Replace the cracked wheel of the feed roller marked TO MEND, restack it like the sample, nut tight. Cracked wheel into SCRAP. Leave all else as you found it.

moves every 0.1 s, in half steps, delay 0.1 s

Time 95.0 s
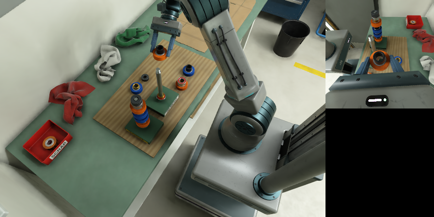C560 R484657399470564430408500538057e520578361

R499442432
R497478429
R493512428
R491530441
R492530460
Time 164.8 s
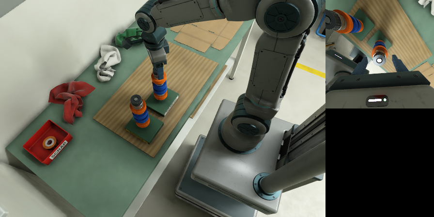C560 R483659379500600500471500596072e551563335

R500418500
R502404499500500500515
R502402499
R500410500500500500506
R501430502
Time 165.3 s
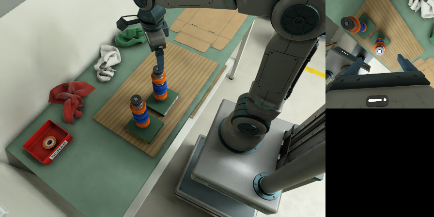C560 R483637379500600500471500596110e557563332

R501454502
R500476500
R500490500
hold
hold
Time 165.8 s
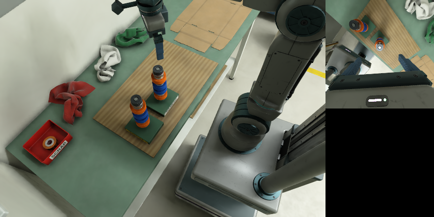C560 R483628379500600500471500596110e557563332

hold
hold
hold
hold
hold
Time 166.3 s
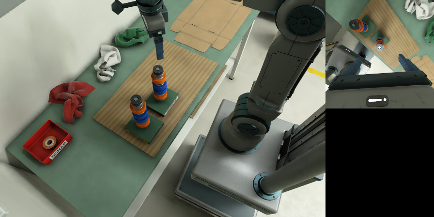C560 R483628379500600500471500596110e557563332

hold
hold
hold
hold
hold
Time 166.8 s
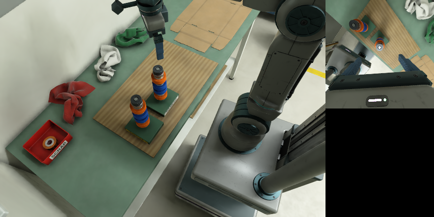C560 R483628379500600500471500596110e557563332

done
